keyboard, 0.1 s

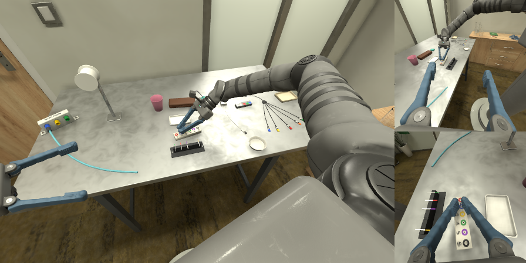R -74 579 530, -72 62 -30, -39 -1 92, 7. L -293 369 204, 81 30 51, 48 16 -86, 124. Camera 625, 0 75 66, 100 0 0

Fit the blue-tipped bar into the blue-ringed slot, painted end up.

R> z17
